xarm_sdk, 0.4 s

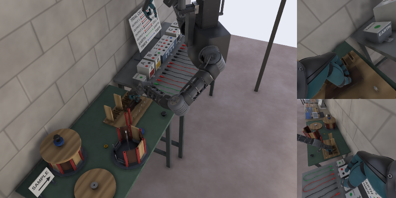R 252 -320 496, -38 28 -88, 92 6 -38, 13, tips 15 27 125, 15 66 126, 6 43 74, -10 40 66. L 490 -20 34, 2 0 -100, -67 74 -1, 0, tips 15 -35 124, 16 -57 125, 6 -44 70, -10 -40 62. Base. Camera 670 1364 1434, -14 -69 -71, -97 25 -6
right.set_servo_cartesian([252.2, -320.4, 496.3, -156.5, -16.1, 86.6])
right.set_gripper_position(113)
right.move_thumb(15.3, 27.0, 124.7)
right.move_index(15.3, 66.4, 125.5)
right.move_middle(6.5, 43.1, 73.6)
right.move_ring(-10.0, 40.2, 65.7)
left.set_servo_cartesian([490.0, -19.8, 33.8, -179.2, 0.5, -138.1])
left.set_gripper_position(4)
left.move_thumb(15.0, -35.4, 124.5)
left.move_index(16.2, -57.4, 125.4)
left.move_middle(6.3, -44.2, 70.0)
left.move_ring(-9.8, -40.3, 62.0)
base.move(0.0, 0.0, 0.0)

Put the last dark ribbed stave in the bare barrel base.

right.set_servo_cartesian([252.2, -320.4, 496.2, -156.5, -16.1, 86.6])
right.move_thumb(15.3, 26.6, 124.6)
right.move_index(15.2, 66.2, 125.5)
right.move_middle(6.4, 43.3, 73.0)
right.move_ring(-10.0, 40.4, 65.3)
left.set_servo_cartesian([500.8, -10.6, 93.7, -179.5, 13.9, -138.1])
left.set_gripper_position(0)
left.move_thumb(15.3, -41.7, 122.5)
left.move_index(16.6, -51.0, 123.6)
left.move_middle(6.3, -44.2, 66.1)
left.move_ring(-9.8, -41.2, 58.7)
